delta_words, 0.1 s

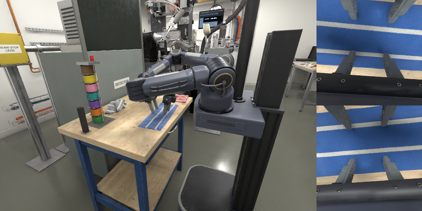R -35 394 918, 28 95 -11, -37 0 -93, 58. L 42 395 887, -17 98 7, 38 0 93, 58. Base. Camera 1247, -1 37 93, 100 3 0

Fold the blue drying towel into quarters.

R left 1 down 8 cw 1 L left 1 down 9 tipaway 0 B500500500
